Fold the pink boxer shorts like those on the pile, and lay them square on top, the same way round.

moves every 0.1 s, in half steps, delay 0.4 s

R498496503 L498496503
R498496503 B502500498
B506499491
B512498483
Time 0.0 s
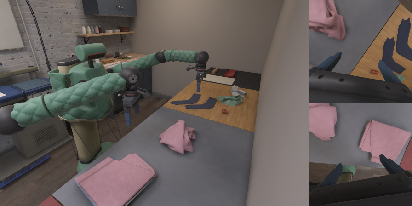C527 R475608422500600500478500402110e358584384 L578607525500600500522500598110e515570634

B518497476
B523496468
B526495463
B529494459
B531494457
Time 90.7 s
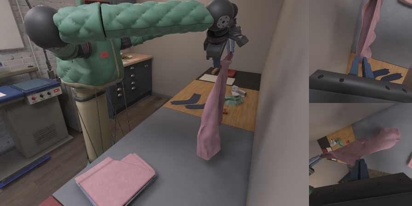C527 R566540418529582549458557430004e422502380 L610540493513595472417526549011e560498629

Re524520510 Le504518474
Re524524510 Le504522474
Re525526513 Le504524474
Re525526513 Le502526473
R497494501e525528513 Le502526473
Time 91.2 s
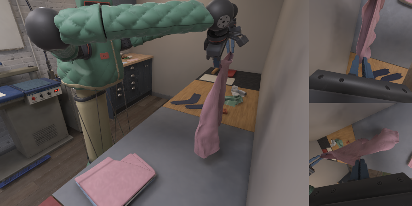C527 R566540418530582549458557430004e422504381 L610540493513595472417526549011e560500628

Re527530514 Le502528473
Re527532514 Le501530472
Re527532514 Le502532471
Re527532514 Le502530471
Re527530514 Le502528471
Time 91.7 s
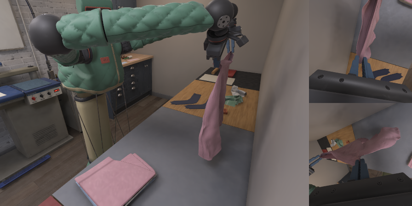C527 R566540418529582549458557430004e422508382 L611540493513595472417526549011e559504627

Re527532514 Le502530471
Re527532514 Le502530471
Re527530517 Le502530471
Re527530517 Le500530469
Re527534517 Le500532469
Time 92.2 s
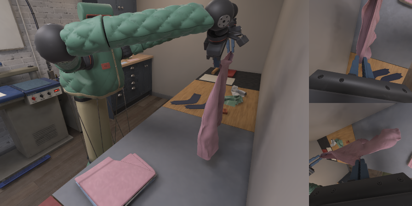C527 R566540418529582549458557430004e423514384 L610540493513595472417526549011e558510626

Re529534518 Le500532469
Re529532518 Le500530469
Re529532518 Le500530469
R496496500e527532517 Le500530469
Re529532518 Le500530469
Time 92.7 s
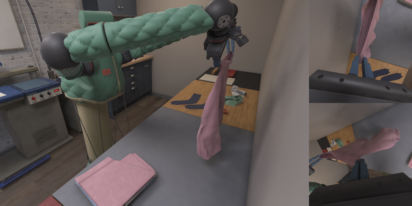C527 R566540418529582549458557430004e424520386 L610540493513595472417526549011e557517624

Re529532518 Le498530468
Re530530520 Le499530467
Re530532520 Le499532467
Re531530519 Le499528467
Re527526517 Le500524469
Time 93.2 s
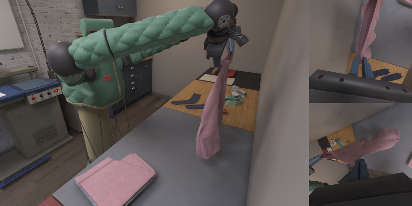C527 R566539418529582549458557430004e426527388 L610540493513595472417526549011e555523621

Re527520514 L496496502e502520473
R496498502e527518514 Le502516473
Re525518513
L497498501
hold
